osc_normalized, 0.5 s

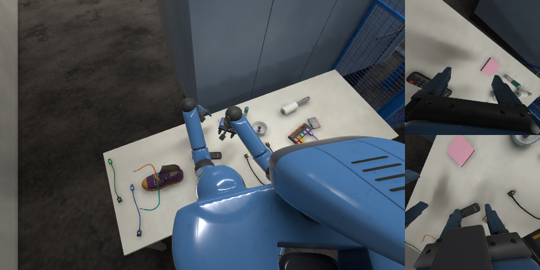R 515 181 176, 12 10 -99, -24 -96 -13, 57. L 611 312 142, 21 -27 -94, 68 -65 34, 94. Base. Camera -97 233 1250, 48 6 -87, 6 -100 -4

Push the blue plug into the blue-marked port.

[0.000, 0.000, 0.000, 0.000, 0.000, 0.000, -0.21, 0.000, 0.000, 0.000, 0.000, 0.000, 0.000, -1.00, -0.212, 0.339, 0.236]
